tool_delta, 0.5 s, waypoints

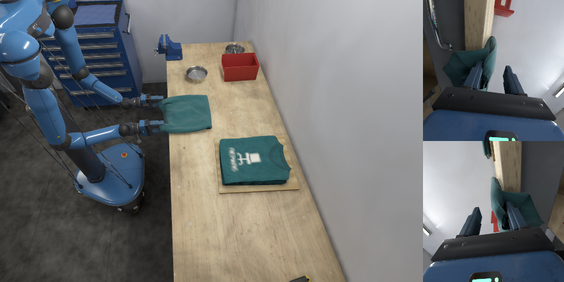R -257 1083 876, 99 0 13, 0 100 0, 57. L -284 1081 1081, 99 0 13, 0 -100 0, 47. Base. Camera 1991, 2 81 58, 100 -3 0

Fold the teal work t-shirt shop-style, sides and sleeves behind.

R500511500499500500453 L500488500500499500459 B500500500
